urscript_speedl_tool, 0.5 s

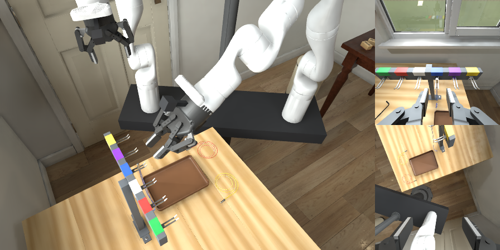R -218 443 632, 9 99 -6, -98 7 -19, 85. L -72 513 371, -70 58 -43, -52 0 85, 34. Camera 1645, 0 76 65, 100 0 0

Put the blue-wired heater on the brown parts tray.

speedl(in_tool([0.000, 0.000, 0.000, 0.00, 0.00, 0.00]), a=5) # right
rq_move(0) # right
speedl(in_tool([0.000, -0.001, 0.005, 0.00, 0.02, 0.00]), a=5) # left
rq_move(154) # left
